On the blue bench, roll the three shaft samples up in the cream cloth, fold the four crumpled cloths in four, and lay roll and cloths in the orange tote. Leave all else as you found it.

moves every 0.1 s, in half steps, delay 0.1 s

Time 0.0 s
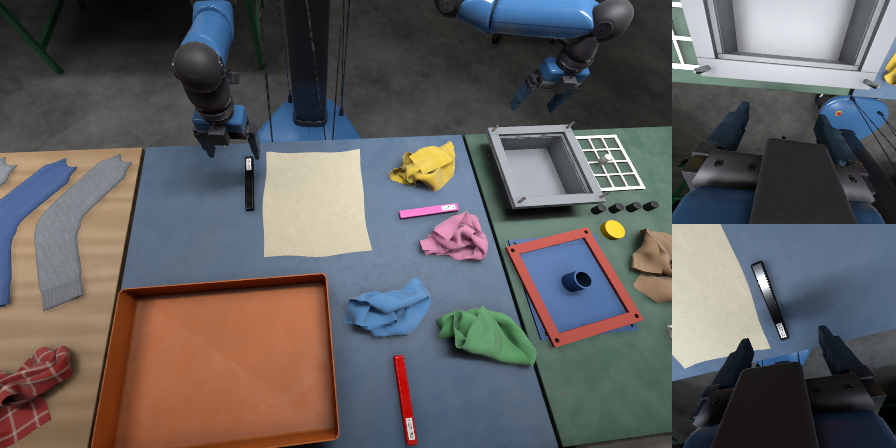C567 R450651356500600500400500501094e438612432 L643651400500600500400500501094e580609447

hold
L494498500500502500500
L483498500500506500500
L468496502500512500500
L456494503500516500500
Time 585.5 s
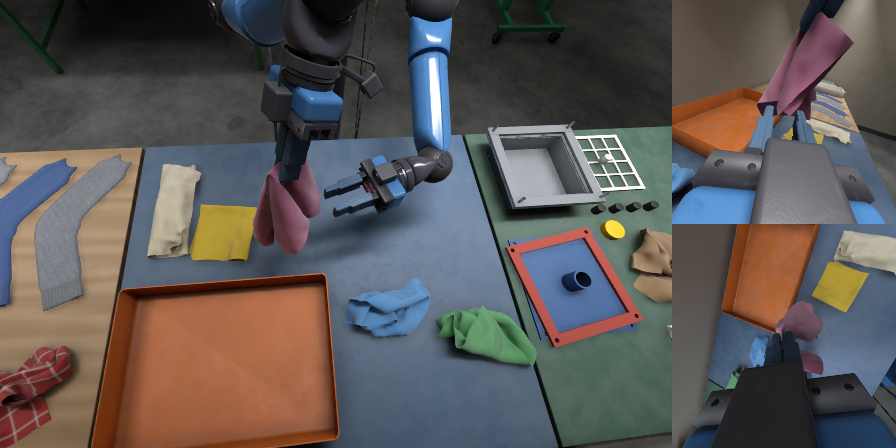C567 R488594307476587457445524580006e463585388 L505623311410493457457500590030e554591407

hold
hold
hold
hold
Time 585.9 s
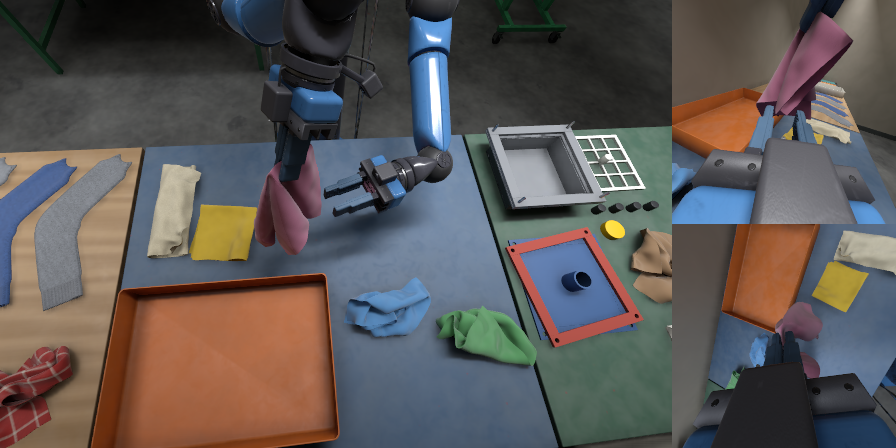C567 R488594307476587458445524580006e463585388 L505623311410493457457500590030e554591407

hold
hold
hold
hold
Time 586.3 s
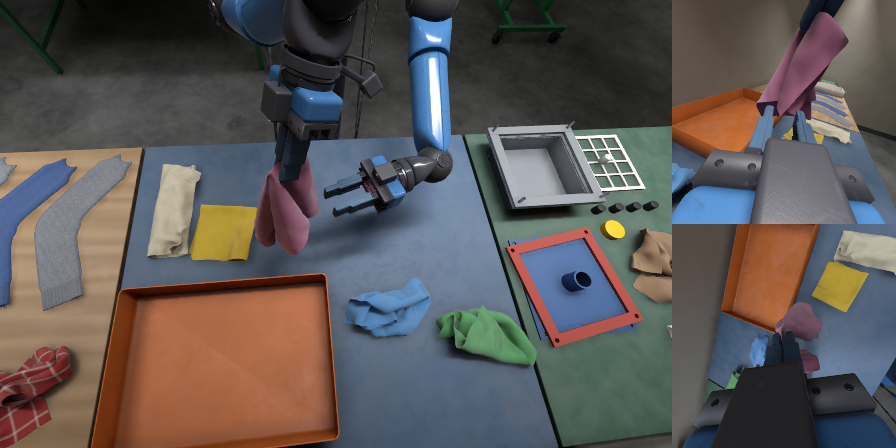C567 R488594307476587457445524580006e463585388 L505623311410493457457500590030e554591407

hold
hold
hold
hold
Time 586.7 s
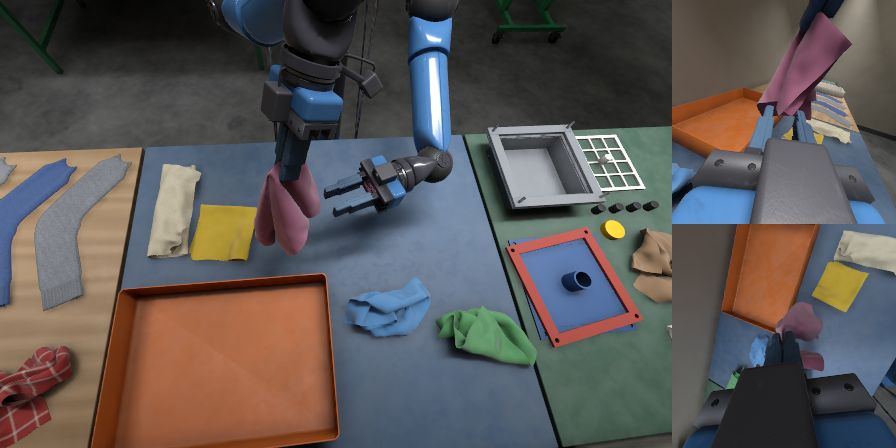C567 R488594307476587457445524580006e463585388 L505623311410493457457500590030e554591407

hold
hold
hold
hold
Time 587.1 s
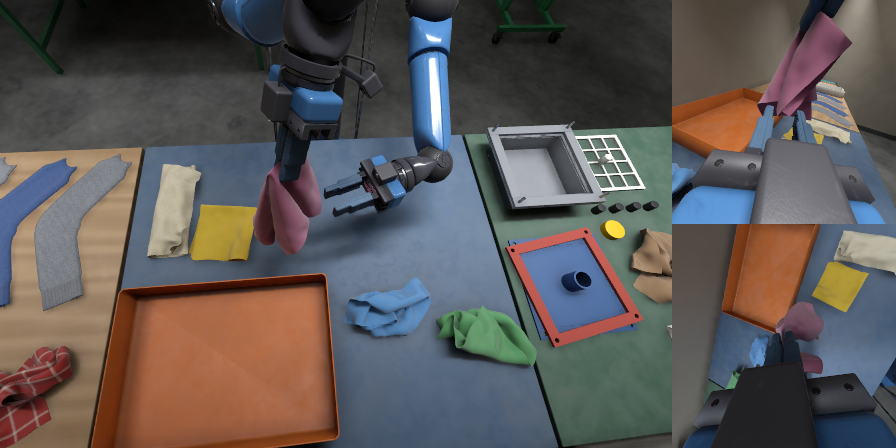C567 R488594307476587457445524580006e463585388 L505623311410493457457500590030e554591407

hold
hold
hold
hold
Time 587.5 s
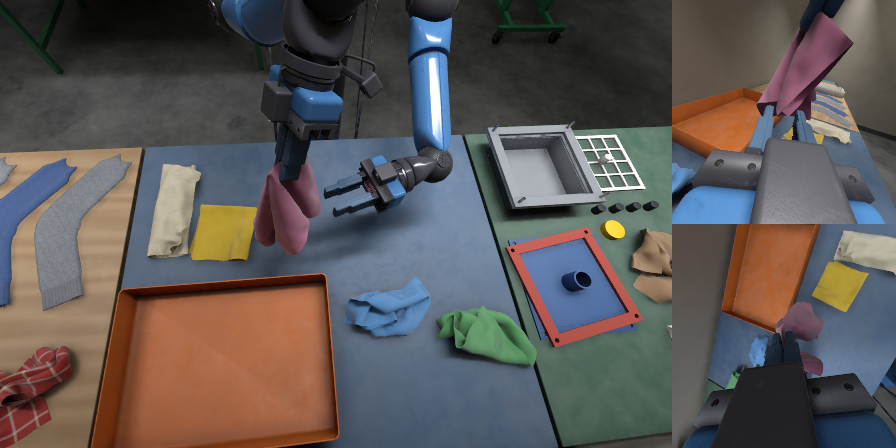C567 R488594307476587458445524580006e463585388 L505623311410493457457500590030e554591407

hold
hold
hold
hold
